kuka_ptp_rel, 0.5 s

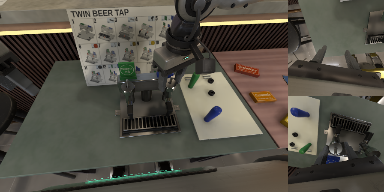R joints 123 35 -115 124 -69 72 54, 336 -111 163, 0 0 -100, -43 90 0, 51. L joints 95 72 -73 128 -75 106 -142, 321 274 210, 0 0 -100, -35 -94 0, 59. Torso joints 333. Base. Head -6 55. Camera 112 -8 429, 57 -6 -82, -10 -99 0

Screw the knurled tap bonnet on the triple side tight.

R: PTP_REL {A1 -5.53, A2 1.84, A3 6.03, A4 0.02, A5 -2.85, A6 4.63, A7 -55.90}
L: PTP_REL {A1 0.04, A2 -0.01, A3 0.02, A4 -0.02, A5 0.05, A6 0.04, A7 0.00}
